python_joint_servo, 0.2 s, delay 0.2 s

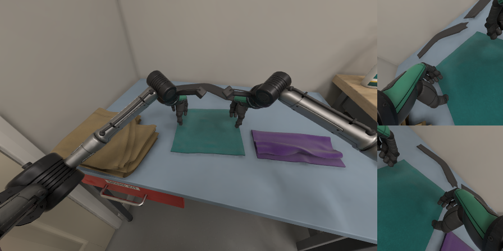R joints 77 37 -62 95 46 -71 45, 632 -97 859, 2 7 -100, 99 16 3, 45, tips 14 17 125, 21 77 125, 4 77 125, -13 77 122, -27 79 109. L joints 63 28 -44 97 31 -84 41, 627 110 856, 2 -3 -100, -100 4 -2, 45, tips 15 -17 124, 21 -77 125, 4 -77 126, -12 -77 121, -28 -79 109. Torso joints 174. Base. Head 8 30. Camera 184 13 1222, 73 12 -67, 14 -99 -3
right.servo_j([1.338, 0.642, -1.089, 1.656, 0.811, -1.244, 0.778])
right.gripper.move(0.045)
right.move_thumb(0.014, 0.017, 0.125)
right.move_index(0.021, 0.077, 0.125)
right.move_middle(0.004, 0.077, 0.125)
right.move_ring(-0.013, 0.077, 0.122)
right.move_little(-0.027, 0.079, 0.109)
left.servo_j([1.099, 0.495, -0.772, 1.689, 0.542, -1.468, 0.710])
left.gripper.move(0.045)
left.move_thumb(0.015, -0.017, 0.124)
left.move_index(0.021, -0.077, 0.125)
left.move_middle(0.004, -0.077, 0.126)
left.move_ring(-0.012, -0.077, 0.121)
left.move_little(-0.028, -0.079, 0.109)
torso.move(0.174)
base.move(0.000, 0.000, 0.000)
head.move(0.139, 0.523)

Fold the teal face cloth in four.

right.servo_j([1.289, 0.638, -1.105, 1.641, 0.763, -1.196, 0.797])
right.move_thumb(0.015, 0.017, 0.125)
left.servo_j([1.049, 0.497, -0.786, 1.670, 0.507, -1.407, 0.722])
